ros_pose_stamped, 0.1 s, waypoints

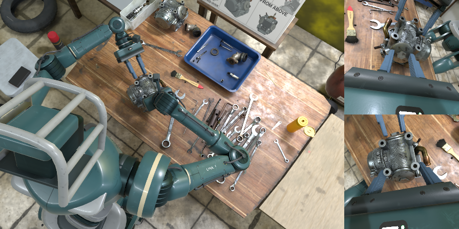R 391 -85 98, 38 43 -82, 74 -67 -1, 83. L 468 1 90, -56 -62 -55, -81 56 20, 37. Base. Camera 18 -276 1098, 30 8 -95, 31 -95 2
right_pose: {position: {x: 0.3914, y: -0.0851, z: 0.0977}, orientation: {x: -0.873, y: -0.384, z: -0.274, w: 0.125}}
right_gripper: {position: 0.0825}
left_pose: {position: {x: 0.4684, y: 0.0006, z: 0.0900}, orientation: {x: 0.451, y: -0.756, z: 0.137, w: 0.455}}
left_gripper: {position: 0.0369}
base: {forward: 0.0000, left: 0.0000, turn_left: 0.000}

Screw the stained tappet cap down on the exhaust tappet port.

right_pose: {position: {x: 0.3913, y: -0.0856, z: 0.0979}, orientation: {x: -0.873, y: -0.384, z: -0.274, w: 0.125}}
right_gripper: {position: 0.0697}
left_pose: {position: {x: 0.4670, y: -0.0010, z: 0.0884}, orientation: {x: 0.655, y: -0.586, z: -0.005, w: 0.476}}
base: {forward: 0.0001, left: 0.0000, turn_left: 0.000}
